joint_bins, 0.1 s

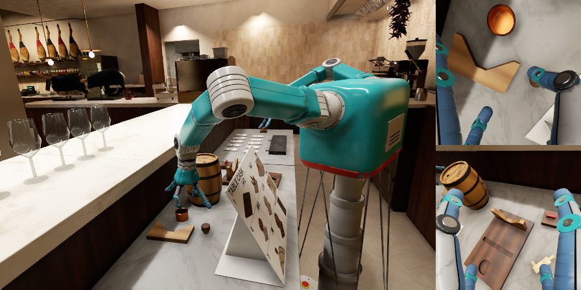R joints 102 59 -105 107 129 -13 126, 507 -61 297, 30 75 -59, 21 -65 -73, 126, tips 0 -73 123, 73 0 123, 0 72 123, -73 0 123. L joints 65 105 -96 111 -87 49 -57, 335 546 128, 11 1 -99, 25 -97 2, 64, tips 0 39 124, 92 0 112, 0 -39 123, -93 0 112. Torso joints 503. Base. Camera -328 997 555, 71 -65 -28, -68 -73 -4

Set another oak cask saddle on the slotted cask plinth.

128 128 128 128 128 128 128 255 128 128 128 128 128 128 128 128 128 128 128 128 130 119 116 112 134 121 134 131 128 128 128 128 128 128 128 128 128 129 128 129 129 128 128 128
